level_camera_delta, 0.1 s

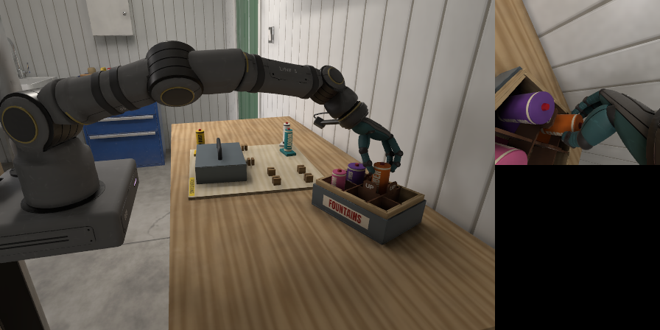R 287 260 597, 12 89 -44, 98 -3 20, 29, tips 12 17 104, 17 58 105, 3 58 106. Base. Camera 370, 0 39 92, 100 1 0

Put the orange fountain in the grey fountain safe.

R500519500500500500485t501505499i500498500m500497500 B500500500
